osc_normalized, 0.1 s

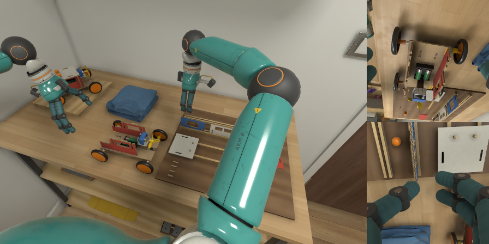R 596 -219 152, -6 2 -100, -96 27 7, 17, tips 0 -18 146, 12 16 147, -12 16 146. L 519 159 164, -2 -34 -94, 100 -9 1, 120, tips 0 69 145, 12 -68 146, -12 -68 146. Base. Camera 40 -194 621, 71 -1 -71, 2 -100 3

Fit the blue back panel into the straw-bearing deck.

[0.021, -0.038, -0.078, 0.000, 0.000, 0.000, 0.73, 0.000, 0.000, 0.000, 0.000, 0.000, 0.000, 0.000, 0.000, 0.000, 0.000, 0.000, 0.000, 0.000, 0.000, 0.000, -0.89, 0.000, 0.000, 0.000, 0.000, 0.000, 0.000, 0.000, 0.000, 0.000, 0.000, 0.000, 0.000]
